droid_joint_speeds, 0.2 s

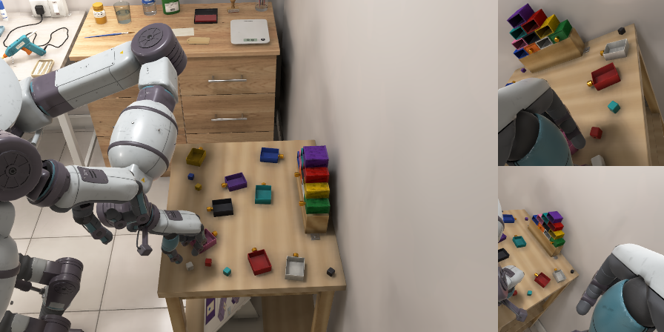R joints 153 72 -62 117 106 -97 28, 545 -315 1208, 0 0 -100, 91 42 0, 11, tips 21 35 153, 23 80 154, 9 54 92. L joints 148 11 -103 118 77 -99 134, 614 -113 856, 0 0 -100, -87 -49 0, 11, tips 21 -36 153, 23 -81 155, 9 -54 93. Torso joints 237. Base. Camera 744 -831 1834, 3 72 -69, 100 -5 -1

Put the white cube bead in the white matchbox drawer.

[0.00, 0.00, 0.00, 0.00, 0.00, 0.00, 0.00, 0.90, 0.000, 0.000, 0.000, 0.000, 0.000, 0.000, 0.000, 0.000, 0.000, -0.05, -0.03, -0.03, -0.03, -0.05, 0.02, 0.01, 0.91, 0.000, 0.000, 0.000, 0.000, 0.000, 0.000, 0.000, 0.000, 0.000, 0.000, 0.000, 0.000, 0.00]
